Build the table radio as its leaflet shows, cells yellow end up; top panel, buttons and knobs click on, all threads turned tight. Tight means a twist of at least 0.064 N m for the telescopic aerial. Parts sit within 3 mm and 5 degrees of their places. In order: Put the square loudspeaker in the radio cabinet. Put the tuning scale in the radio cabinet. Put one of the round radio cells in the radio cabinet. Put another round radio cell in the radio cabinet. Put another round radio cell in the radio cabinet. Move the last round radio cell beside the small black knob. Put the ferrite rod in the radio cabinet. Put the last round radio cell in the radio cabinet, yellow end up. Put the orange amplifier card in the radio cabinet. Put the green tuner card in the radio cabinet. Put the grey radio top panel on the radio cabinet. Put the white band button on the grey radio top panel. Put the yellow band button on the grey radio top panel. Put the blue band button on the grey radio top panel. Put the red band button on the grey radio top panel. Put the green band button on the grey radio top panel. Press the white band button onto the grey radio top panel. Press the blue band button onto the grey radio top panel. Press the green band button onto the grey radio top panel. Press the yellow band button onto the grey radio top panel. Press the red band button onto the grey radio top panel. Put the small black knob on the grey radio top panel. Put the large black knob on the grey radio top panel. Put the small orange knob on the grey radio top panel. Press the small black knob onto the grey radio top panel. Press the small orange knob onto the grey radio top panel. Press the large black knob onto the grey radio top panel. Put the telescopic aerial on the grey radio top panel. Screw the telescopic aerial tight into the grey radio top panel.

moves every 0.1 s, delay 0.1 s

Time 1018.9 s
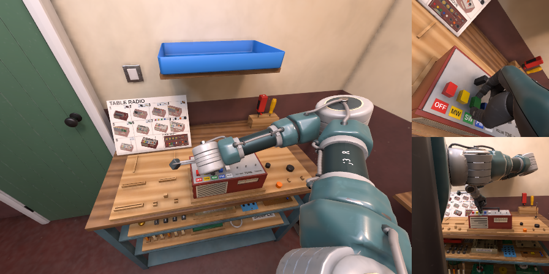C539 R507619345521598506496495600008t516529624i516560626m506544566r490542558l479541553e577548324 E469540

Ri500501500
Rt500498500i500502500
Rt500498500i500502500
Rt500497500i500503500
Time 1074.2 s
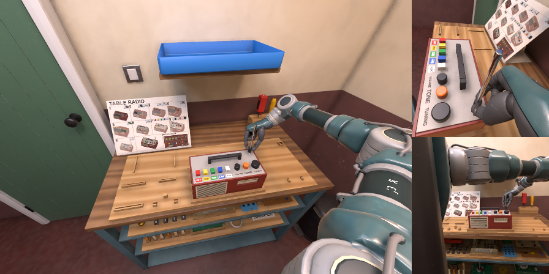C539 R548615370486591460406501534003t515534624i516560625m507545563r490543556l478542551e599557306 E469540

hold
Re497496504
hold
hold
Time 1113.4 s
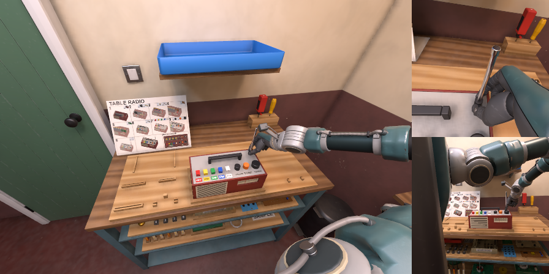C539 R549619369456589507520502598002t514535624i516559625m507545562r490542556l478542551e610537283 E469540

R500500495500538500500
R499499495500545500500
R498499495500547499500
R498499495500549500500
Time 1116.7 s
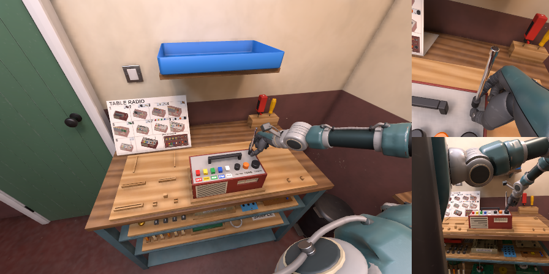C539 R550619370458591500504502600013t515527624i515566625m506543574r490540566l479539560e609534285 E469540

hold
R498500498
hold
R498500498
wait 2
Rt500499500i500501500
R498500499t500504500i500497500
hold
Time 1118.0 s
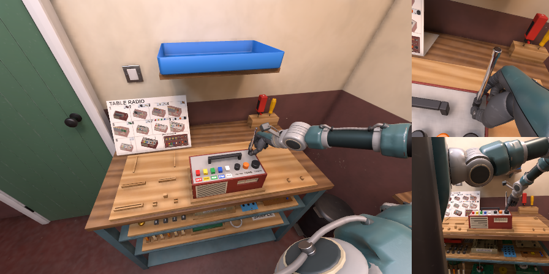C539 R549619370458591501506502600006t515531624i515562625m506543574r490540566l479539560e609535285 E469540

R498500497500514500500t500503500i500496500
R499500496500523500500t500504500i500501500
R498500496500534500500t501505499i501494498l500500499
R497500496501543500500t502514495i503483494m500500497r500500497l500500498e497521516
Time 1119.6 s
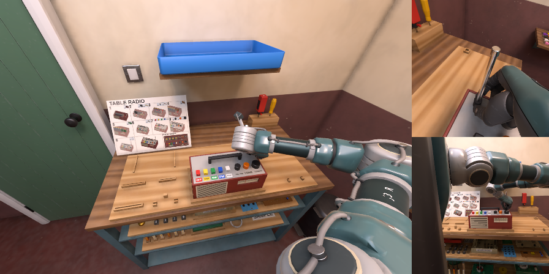C539 R549619369490590542597501523002t512535624i516560625m506544565r491540558l479540553e600564304 E469540

R502499499499482499500t500499500i500501500r500500501
R503499499500472500500t500498500i499502500
R503499500500464500500t500498500i500502500
R502500500500460500500t501495500i500504500m500500502r500500502l501500502
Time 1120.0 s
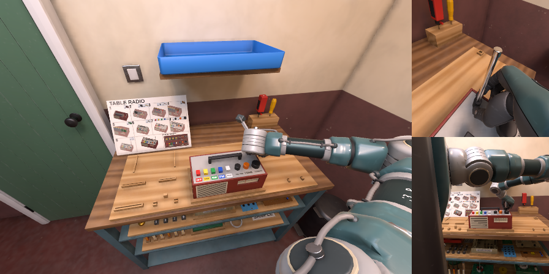C539 R550619370477591535583500555007t512532624i516562626m506544566r491540559l478539553e607553296 E469540

R502499501500458500500t503495500
R501499501500458501500i499503500m500500502r499501504l500500502
R501499501499459501500m500500502r499501504l500500502
R501499501500465500500t501500501m500500502
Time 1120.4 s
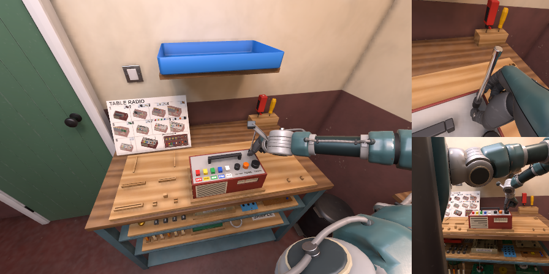C539 R549619370461591515539502592013t514527624i515566626m506544569r490540562l479539556e610538286 E469540

R500498501501477500500m500500502r500500502l500500502
R499499500501488501500m500500502r500500502l500500502
Rm500500502
Rm500500502l501500502
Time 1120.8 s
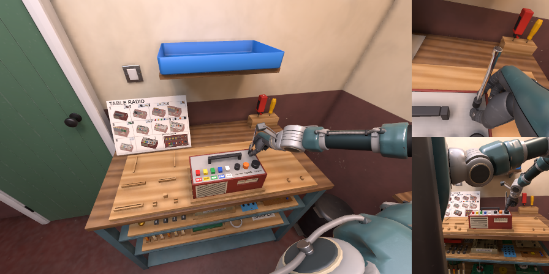C539 R549619370458591506518501598013t515527625i515567626m507544571r490540565l478539558e609533285 E469540

R499499499500500500500m500500502r500500501
Rm500500502
Rm500500502
Rt500506500i500495500
R499499498i500494500
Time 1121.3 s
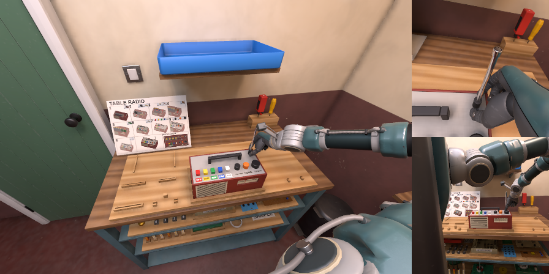C539 R549619370458591506518502598013t515527625i515567626m507543574r490540566l479539560e609533285 E469540

R499499498501501500500t500506500i500494500
Rt500506500i501494500
R499499499500502500500t500501500i501494500
R499499498500503500500t501510497i501491497r500500499l500500499
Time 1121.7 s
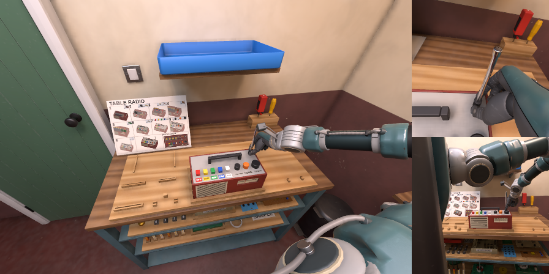C539 R549619370458591507518501598005t515533625i515561626m507544574r490540566l479539560e609534285 E469540

R499500498500508500500t502520492i503481492m500500497r500500497l500500497
R499500497500516500500t504530487i505473486
R499500497500525500500m500500497r500500497l501500497
R498499496500532500500i505472487m500500497r500500497l501501498
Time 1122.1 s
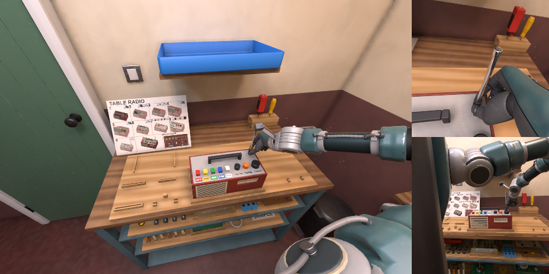C539 R549619370460591514535501594001t514535624i516559625m507544571r490540563l479539557e610538285 E469540

R498499496500535500500m500500497l501501498
R498499497501536500500t507527489m500500497r500500497l500500498
R499499497501537500500t509526489m500500497l500500498
R499499497500536500500t511526489m500500497r500501497l500500498
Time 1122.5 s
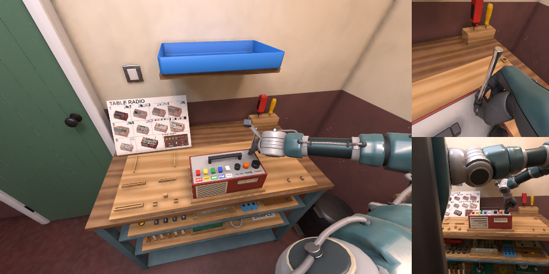C539 R549619370471590532575501566000t510537623i517559626m507544568r490540560l479540554e608550294 E469540

R499499497500530499500
R500499497500517499500t513526489m500500497r500501498l500501498
R501499497
Rt514526489m500501498r500501498
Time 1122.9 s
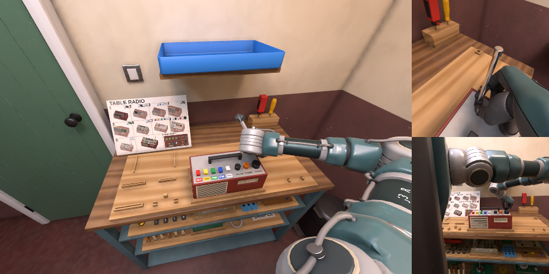C540 R549619369483590540593501538000t509537623i518559626m507544564r490541558l479541552e604559300 E469540

hold
Rt508516495i501482493
Rt501503499i500497499m500499501r500500501
Rt499499500i500501500r500499501
Rt500499500i501501500
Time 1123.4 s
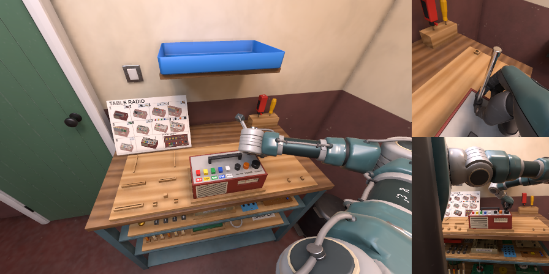C539 R549618369483590540593501537002t509535624i517561626m507544564r490542557l478541551e604559300 E469540

Rt500499500i500502500
Rt500499500i500502500
Rt502493500i499507500m500500503r500500502l500499501
Rt504489500i498507499m500500506r500498503l500499503
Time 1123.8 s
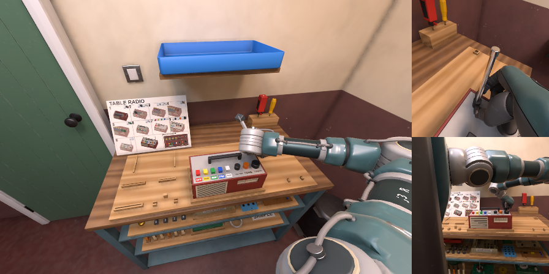C539 R549619369484590540593500537007t510532624i517564626m507544565r490541558l478541552e604559301 E469540

Rt504491500m500500506r500499505
Rt503496500m500500506l501499506
Rm500500504
Rr500500502
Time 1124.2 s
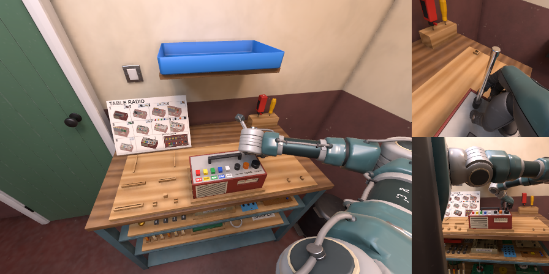C539 R549619369484590540593500538018t514524624i516570625m507543572r490540563l479539558e603559301 E469540

R500495497m499500502r500500502l500500502
R502486493r500500502
R505474487r500500502
R508464481
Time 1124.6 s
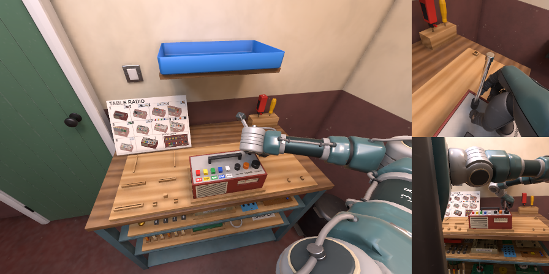C539 R550613367483590540593500538017t514524624i516570625m506543574r490540565l479539559e605556298 E469540

R512459475
R518460470
R524465467
R529470465
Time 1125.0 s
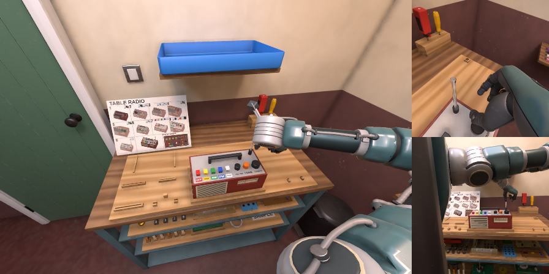C539 R558598356484590540593500538017t514524624i516570625m506543574r490540566l479539559e611541285 E469540

R530473465e510461438
R530475465
R526478469
R521483475
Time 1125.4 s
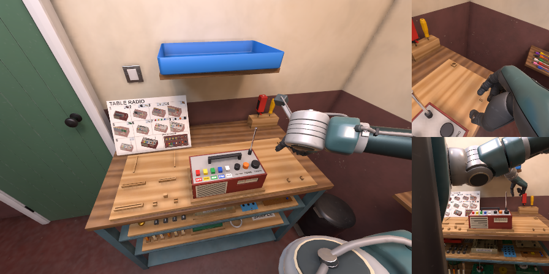C539 R570588343484590540593500537017t514524624i516570625m506543574r490540566l479539559e614527259 E469540

R513488484
R507493492
R503497497
R500499499
